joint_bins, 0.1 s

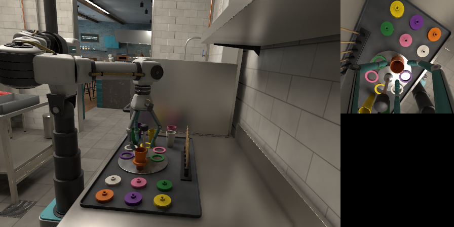R joints 75 62 -78 100 -97 90 36, 487 -285 123, 0 0 -100, -100 -3 0, 68, tips 0 -41 199, 35 20 200, -35 20 199. Torso joints 450. Base. Camera 639 -1027 462, -6 96 -26, 100 8 6

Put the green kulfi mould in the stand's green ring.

134 128 130 129 132 135 129 101 128 128 128 128 128 128 128 128 128 128 128 128 128
